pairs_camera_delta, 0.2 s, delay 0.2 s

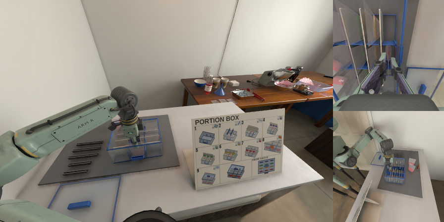R -144 154 524, 0 80 60, 18 59 -79, 8. Base. Camera 541, 0 -80 -60

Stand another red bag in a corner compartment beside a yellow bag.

position x=+0 y=-18 z=-14 rotation rx=+0.0 ry=-0.4 rz=-0.3 grip=+1 | base forward=+0 left=+0 turn_left=+0.0
